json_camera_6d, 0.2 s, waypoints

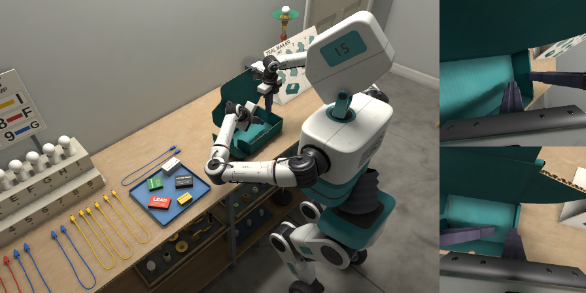R 239 -179 1637, 5 71 70, 70 -53 48, 0. L 201 -119 1616, 55 12 83, 45 -88 -17, 0. Base. Camera 1858, -6 -72 -69
{"right": {"position": [0.239, -0.179, 1.637], "rotation": [-0.715, -0.462, 0.525, 0.697, -0.529, 0.484], "gripper": 0.000}, "left": {"position": [0.201, -0.119, 1.616], "rotation": [-0.707, -0.464, 0.535, 0.447, -0.878, -0.171], "gripper": 0.000}, "base": [0.000, 0.000, 0.000]}

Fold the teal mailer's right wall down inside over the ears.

{"right": {"position": [0.233, -0.183, 1.623], "rotation": [-0.715, -0.459, 0.527, 0.699, -0.486, 0.524], "gripper": 0.000}, "left": {"position": [0.171, -0.122, 1.573], "rotation": [-0.707, -0.462, 0.536, 0.495, -0.864, -0.091], "gripper": 0.000}, "base": [0.000, 0.000, 0.000]}
